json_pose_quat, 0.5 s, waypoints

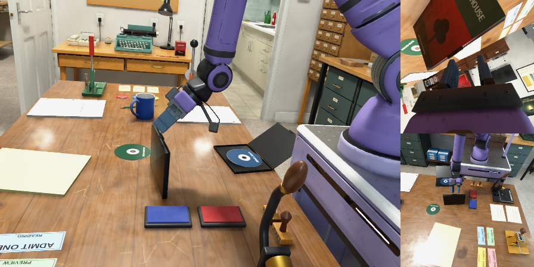R 727 -264 177, 67 9 -73, 18 94 28, 40. Camera 769 551 499, -16 -91 -38, -99 13 10
{"arm": {"position": [0.727, -0.264, 0.177], "rotation": [0.352, 0.134, 0.921, 0.099], "gripper": 0.040}}

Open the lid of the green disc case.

{"arm": {"position": [0.723, -0.256, 0.171], "rotation": [0.182, 0.357, 0.912, 0.082], "gripper": 0.032}}
